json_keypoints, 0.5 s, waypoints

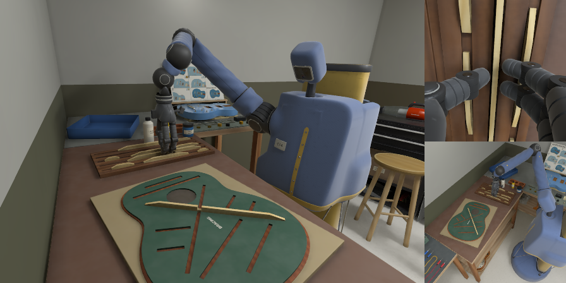R 630 -254 43, 0 -2 -100, 9 100 -2, 14, tips 0 -19 177, 15 18 178, -15 17 178. Base. Camera 1038 541 377, -60 -73 -33, -78 62 3
{"arm": {"points": [630.6, -251.4, 163.5, 629.0, -270.3, 43.8, 632.0, -236.9, 43.2], "thumb": [0.0, -18.5, 176.9], "index": [15.2, 17.7, 178.3], "middle": [-15.2, 17.4, 178.1]}, "base": [0.0, 0.0, 0.000]}

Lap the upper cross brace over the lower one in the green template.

{"arm": {"points": [630.7, -250.8, 157.4, 629.3, -269.7, 37.7, 632.2, -236.2, 37.1], "thumb": [0.0, -18.6, 176.9], "index": [15.2, 18.1, 178.2], "middle": [-15.2, 17.6, 178.1]}}
